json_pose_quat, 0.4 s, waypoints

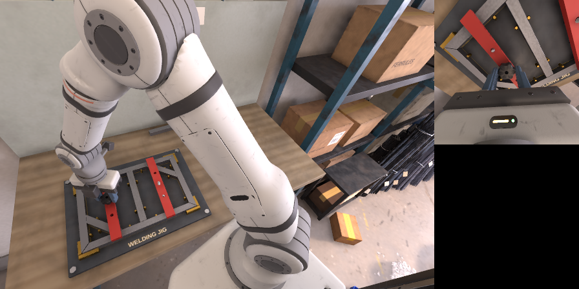R 470 225 60, 0 0 -100, -69 -72 0, 38. Base. Camera 57 222 671, 46 -51 -73, -65 -76 12
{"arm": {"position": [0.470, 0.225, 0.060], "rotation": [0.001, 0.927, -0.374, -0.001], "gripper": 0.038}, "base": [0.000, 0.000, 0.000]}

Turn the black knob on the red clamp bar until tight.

{"arm": {"position": [0.470, 0.224, 0.060], "rotation": [0.003, 0.661, -0.750, 0.001], "gripper": 0.000}}
